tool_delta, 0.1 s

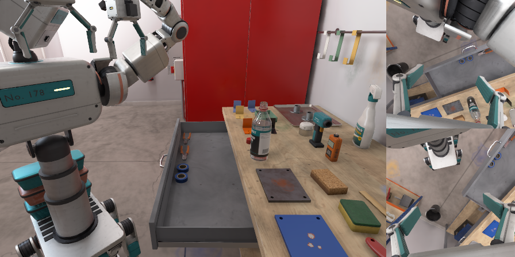R -340 44 620, 0 100 0, 73 0 68, 144. L -232 67 860, 0 100 0, 59 0 80, 126. Camera 650, -1 39 92, 100 3 0

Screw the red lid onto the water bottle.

R500500500500500500501 L450546542500500456493
